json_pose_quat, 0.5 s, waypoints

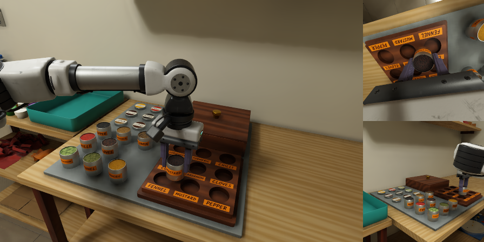R 650 -89 948, 0 0 -100, 4 100 0, 47. Base. Camera 242 -204 1302, 85 22 -48, 28 -96 5
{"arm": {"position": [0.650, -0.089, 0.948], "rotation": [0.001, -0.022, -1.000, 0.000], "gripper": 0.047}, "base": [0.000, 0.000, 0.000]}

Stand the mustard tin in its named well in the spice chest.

{"arm": {"position": [0.634, -0.132, 0.941], "rotation": [0.001, -0.023, -1.000, 0.000], "gripper": 0.030}}
